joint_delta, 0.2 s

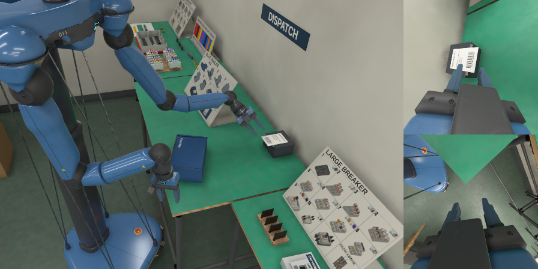R joints -25 2 114 -2 -108 -75, 425 -64 131, 12 2 -99, 98 16 12, 52. L joints 39 22 68 40 -55 -114, 635 513 117, 78 -5 -63, -57 -48 -67, 38. Torso joints 799. Base. Camera 803 -757 1076, -27 73 -63, 93 38 4

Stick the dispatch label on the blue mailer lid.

R500500500500500500500 L499501496501502499500 B500500500
